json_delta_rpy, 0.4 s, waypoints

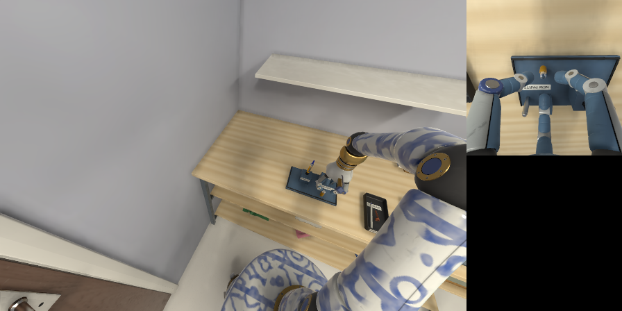R 514 -21 79, 0 0 -100, 50 87 0, 36, tips 0 -26 147, 23 13 147, -22 13 146. Base. Camera 12 183 694, 61 28 -74, 41 -91 0

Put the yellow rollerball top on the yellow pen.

{"arm": {"position": {"x": -0.3, "y": 0.0, "z": -16.9}, "rotation": {"roll": -0.1, "pitch": -0.1, "yaw": 0.0}, "thumb": {"thumb_x": 0.0, "thumb_y": 0.2, "thumb_z": -0.1}, "index": {"index_x": 0.1, "index_y": 0.0, "index_z": 0.0}, "middle": {"middle_x": -0.1, "middle_y": 0.0, "middle_z": 0.0}}, "base": {"forward": 0.0, "left": -0.1, "turn_left": 0.0}}
